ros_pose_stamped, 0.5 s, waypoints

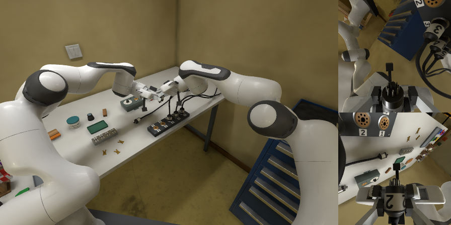R 691 172 1047, -21 81 -55, -80 18 58, 31. L 681 180 1026, -21 -95 -23, 83 -5 -56, 45. Camera -78 13 1528, 78 12 -61, 15 -99 0
right_pose: {position: {x: 0.6910, y: 0.1718, z: 1.0466}, orientation: {x: -0.448, y: 0.757, z: 0.458, w: 0.130}}
right_gripper: {position: 0.0311}
left_pose: {position: {x: 0.6807, y: 0.1799, z: 1.0260}, orientation: {x: 0.435, y: 0.653, z: -0.578, w: 0.223}}
left_gripper: {position: 0.0445}

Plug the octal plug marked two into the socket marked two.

right_pose: {position: {x: 0.6907, y: 0.1715, z: 1.0457}, orientation: {x: -0.447, y: 0.758, z: 0.457, w: 0.131}}
right_gripper: {position: 0.0000}
left_pose: {position: {x: 0.6790, y: 0.1943, z: 1.0240}, orientation: {x: 0.436, y: 0.654, z: -0.577, w: 0.224}}
left_gripper: {position: 0.0449}
